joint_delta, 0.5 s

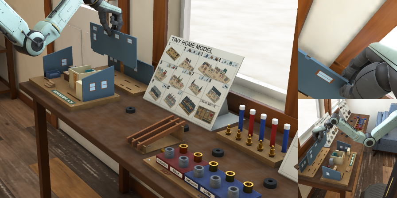R joints -75 36 93 -11 -86 12, 281 682 231, 6 11 -99, 50 86 13, 0, tips 19 46 148, 31 66 150, 8 66 150, -14 51 67. Torso joints 648. Base. Camera 1340 -1194 721, -39 85 -36, 91 42 2

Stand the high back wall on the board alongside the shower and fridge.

R473357634483496523499t502520492i498490496m499491496r500500500
